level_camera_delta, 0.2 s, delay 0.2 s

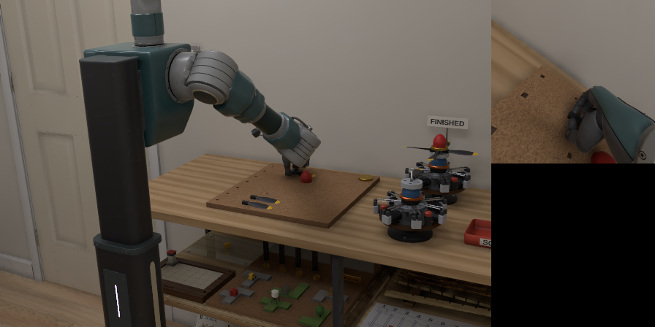R 128 684 2005, 0 100 7, 52 -6 85, 1, tips 18 34 106, 18 57 108, 7 44 68, -10 40 61, -21 40 54. Base. Camera 695, -1 30 95, 100 5 0

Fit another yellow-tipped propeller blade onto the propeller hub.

R513456480500500500499t501505497i502492496m500500496r500501497l500501497 B500500500
